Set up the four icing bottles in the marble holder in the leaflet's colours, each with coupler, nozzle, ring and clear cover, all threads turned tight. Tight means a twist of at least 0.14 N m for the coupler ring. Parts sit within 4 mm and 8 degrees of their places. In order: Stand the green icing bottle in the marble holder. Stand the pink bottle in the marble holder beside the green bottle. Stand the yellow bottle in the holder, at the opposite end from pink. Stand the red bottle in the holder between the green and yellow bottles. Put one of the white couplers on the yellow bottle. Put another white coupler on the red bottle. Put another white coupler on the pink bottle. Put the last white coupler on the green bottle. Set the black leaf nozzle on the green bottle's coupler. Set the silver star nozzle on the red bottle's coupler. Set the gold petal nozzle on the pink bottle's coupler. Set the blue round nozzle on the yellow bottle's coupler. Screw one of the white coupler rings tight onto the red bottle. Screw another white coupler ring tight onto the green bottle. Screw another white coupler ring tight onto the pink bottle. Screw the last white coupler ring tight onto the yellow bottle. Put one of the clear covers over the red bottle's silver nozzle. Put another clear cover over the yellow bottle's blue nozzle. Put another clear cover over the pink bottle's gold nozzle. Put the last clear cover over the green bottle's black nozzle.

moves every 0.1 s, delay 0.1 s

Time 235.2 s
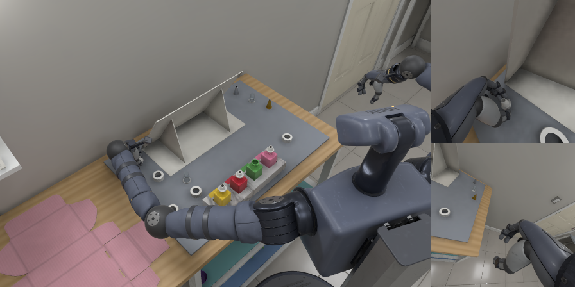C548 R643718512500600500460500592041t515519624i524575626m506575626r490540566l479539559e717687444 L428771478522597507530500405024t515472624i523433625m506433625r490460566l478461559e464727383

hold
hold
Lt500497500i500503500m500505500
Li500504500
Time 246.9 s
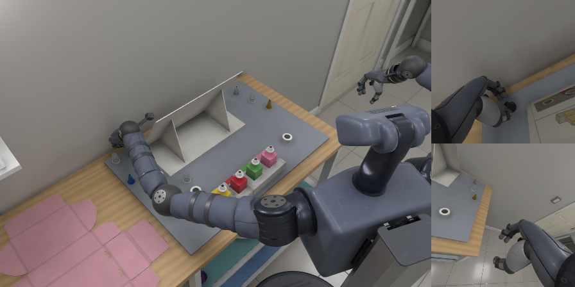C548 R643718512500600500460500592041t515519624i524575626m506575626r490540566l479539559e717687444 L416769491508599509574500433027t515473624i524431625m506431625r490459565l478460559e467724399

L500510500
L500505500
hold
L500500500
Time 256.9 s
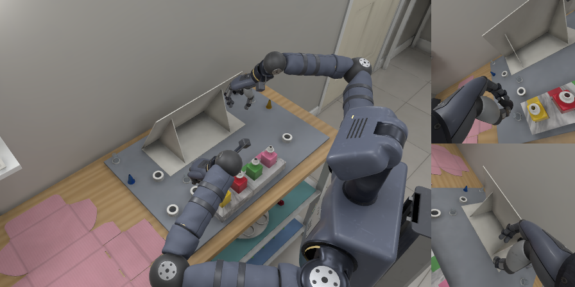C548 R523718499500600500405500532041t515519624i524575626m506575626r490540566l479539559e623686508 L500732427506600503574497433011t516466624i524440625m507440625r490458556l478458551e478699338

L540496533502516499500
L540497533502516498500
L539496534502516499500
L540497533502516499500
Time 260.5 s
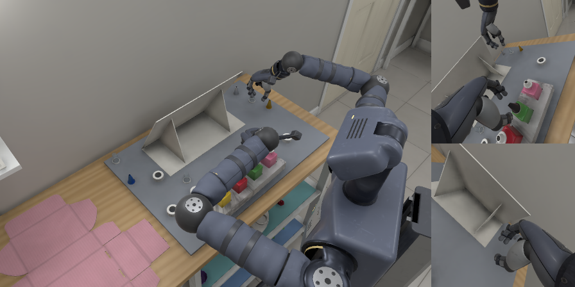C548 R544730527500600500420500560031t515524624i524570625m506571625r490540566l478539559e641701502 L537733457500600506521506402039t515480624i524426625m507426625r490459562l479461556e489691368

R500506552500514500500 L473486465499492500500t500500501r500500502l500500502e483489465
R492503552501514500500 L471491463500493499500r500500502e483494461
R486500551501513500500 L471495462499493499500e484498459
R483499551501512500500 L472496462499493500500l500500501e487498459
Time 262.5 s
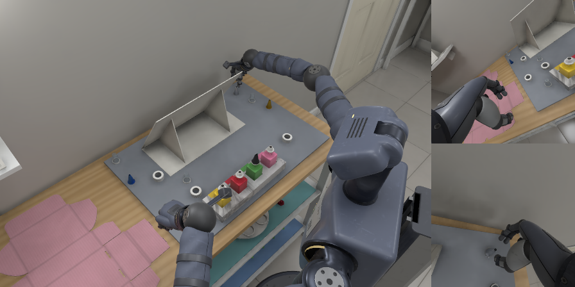C548 R526760587500600500470500595032t515523624i524571625m506571625r490540566l478539559e591695509 L476721374499600502572502430040t515480625i524426625m507426625r490459566l478461560e491690278

L472497462499492500500e522500473
L472496463500492500500e520503478
L471496463500492500500e518505482
L472497463499492500500e516504485
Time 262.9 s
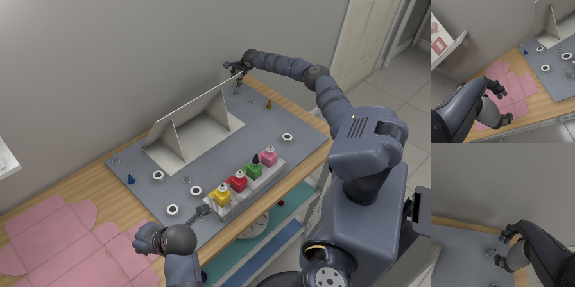C548 R526760587500600500470500595032t515523624i524571625m506571625r490540566l478539559e591695509 L462719355500600501581501441040t515480625i524426625m507426625r490459566l478461560e503692264

L473496464499493500500e515501487
L476497468499494500500e512503489
L483498476499495500500e508501494
L489499485499497500500e504502496
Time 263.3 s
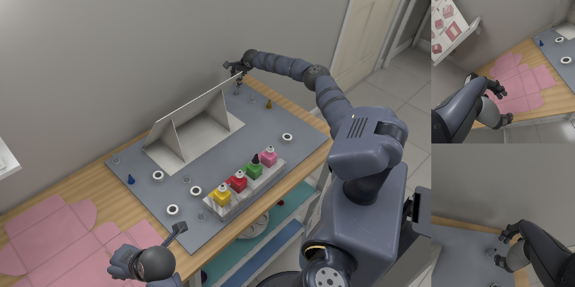C548 R526760587500600500470500595032t515523624i524571625m506571625r490540566l478539559e591695509 L452718341500600500586500449040t515480625i524426625m507426625r490459566l478461560e509692260

R500500500 L494498494500498500500e501501499
L499500499
hold
hold
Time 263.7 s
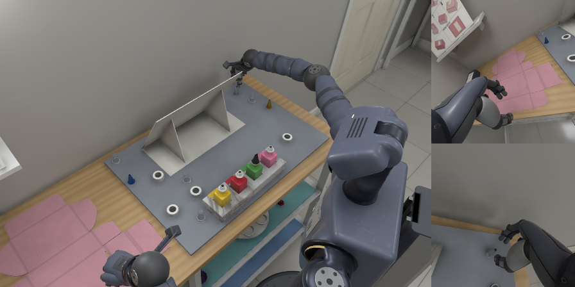C548 R526760587500600500470500595032t515523624i524571625m506571625r490540566l478539559e591695509 L451718340500600500587500450040t515480625i524426625m507426625r490459566l478461560e509693259

R500504500t500501500i500498500m500498500
R500509500t501505499i500499500m500498499
R500515500t500501500i500499500m500498500
R500520500t500504500i500499500m500498500
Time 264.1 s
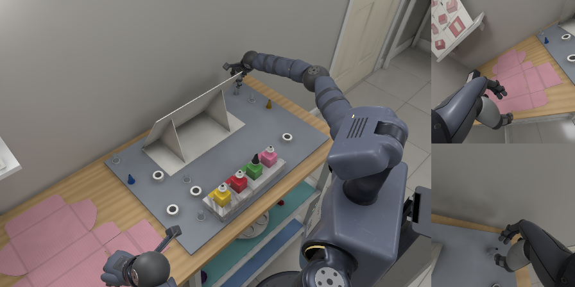C548 R526763587500600500470500595028t515526624i524570625m506569625r490540566l478539559e590696509 L451718340500600500587500450040t515480625i524426625m507426625r490459566l478461560e509693259

R500520500t500498500i500501500m500501500
R499518500t500505499i500498499m500498499r500500499
R500515500t500498500i500500501m500501500r500500501
R500510500t500498501i500500501r500500501e495503499
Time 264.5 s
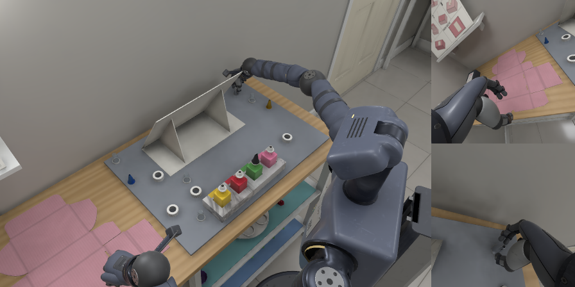C548 R526772587500600500470500595025t515528623i524569625m506568625r490540566l478539559e587701508 L451718340500600500587500450040t515480625i524426625m507426625r490459566l478461560e509693259

R500505500
hold
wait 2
Rt500505500i500494500m500496501
hold
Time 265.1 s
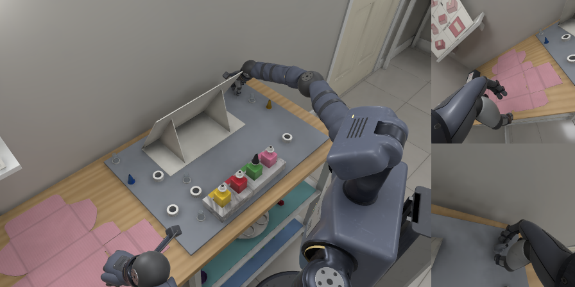C548 R526774587500600500470500595029t515525624i524569626m506569625r490540567l478539559e587701508 L451718340500600500587500450040t515480625i524426625m507426625r490459566l478461560e509693260

Rt500505500i500493500m500495500
Rt500504500i500493500m500494500
Rt500504500i500493500m500494500
Rt500505500m500494500
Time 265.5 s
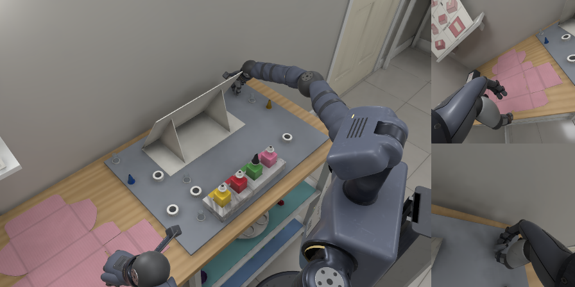C548 R526774587500600500470500595015t515531625i524560626m506562626r490540567l478539559e587701508 L451718340500600500587500450040t515480625i524426625m507426625r490459566l478461560e509693260

Rt500500499i500499499m500494499
Rt500504499i499495499m500498499r500500499
Rt501510497i499493498m500497498r500500498l501500499
Rt501514497i499493498m500497498r500500497l501500497
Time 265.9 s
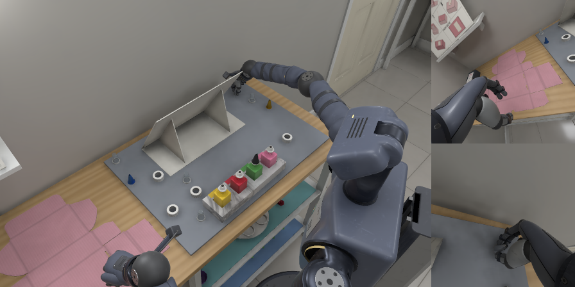C548 R526774587500600500470500595013t515530625i524558626m506558626r490540566l478539559e587701508 L451718340500600500587500450040t515480625i524426625m507426625r490459566l478461560e509693260

R500496500m500496498r500500497
R500490500t502512497i498493498r500500497l501500497
R501479498m500494498r500500497
R502466495r500500497l500500498
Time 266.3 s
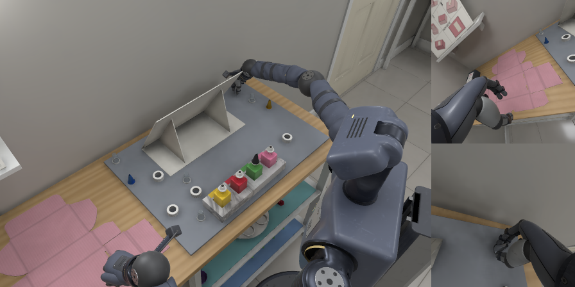C548 R526771587500600500470500595011t514532625i524558626m506560626r490540562l479539556e589698508 L451718340500600500587500450040t515480625i524426625m507426625r490459566l478461560e509693260

R503455492
R502449490t503512496i499492497m500494497r500500497l500500498e518474502
R502447489t503514496i498491497l500501498
R502447489t503515495m499493496r500501498l500501498
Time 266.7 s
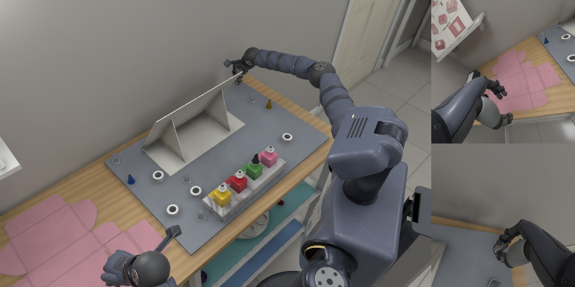C548 R527753584499600501470499595011t514532625i524557626m506559626r490540560l479540554e595690509 L451718340500600500587500450040t515480625i524426625m507426625r490459566l478461560e509693260

R503447489499500499500t503516495i498491497r500501498
R502447487l500501499
R501448484m500493497r499501499l500501499e509480496
R500449480
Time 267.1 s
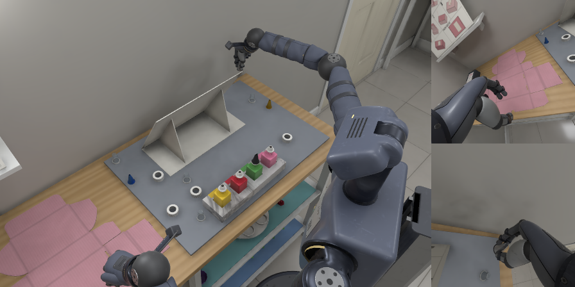C548 R528727578500600500470500595010t515533624i525557626m506559625r490541557l478541552e603680508 L451718340500600500587500450040t515480625i524426625m507426625r490459566l478461560e509693260

R498451476
R497455471i497490496r500502499
R495461465
R493469458
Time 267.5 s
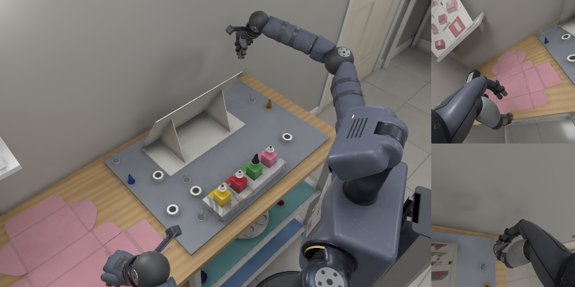C548 R527709568500600500470500595010t515533624i525557626m506559625r490542556l478541551e605675507 L451718340500600500587500450040t515480625i524426625m507426625r490459566l478461560e509693260

R492478452e506490497
R492484448e505491497
R493489446e504492497
R495494446
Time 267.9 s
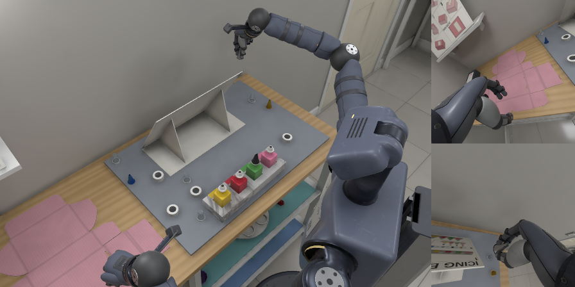C548 R525698548500600501470499595010t515533624i524557626m506559625r490543556l478541551e608671506 L451718340500600500587500450040t515480625i524426625m507426625r490459566l478461560e509693260

R496499446
R497504445
R497512448e499496499
R498524454e498499500
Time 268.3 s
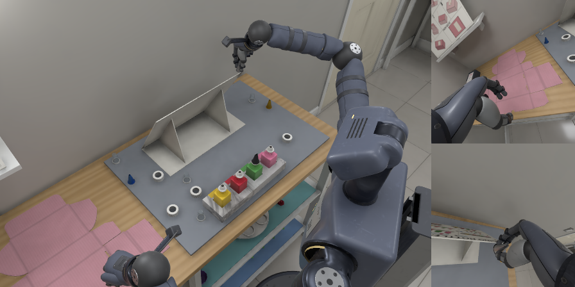C548 R524696524500600501470499595010t515533624i524557626m506559625r490543556l478541551e609670506 L451718340500600500587500450040t515480625i524426625m507426625r490459566l478461560e509693260

R498535464e497505502
R499542474e497509503
R499546483e498512504
R499548489e498513504
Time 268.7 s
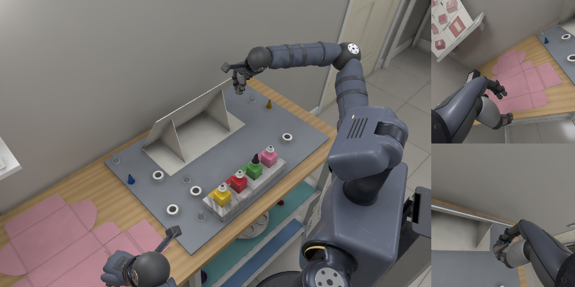C548 R523712507500600501470499595010t515533624i524557626m506559625r490543556l478541551e608673506 L451718340500600500587500450040t515480625i524426625m507426625r490459566l478461560e509693260

R500547493e498513504
R500545496e498512504
R500537499
R500525500
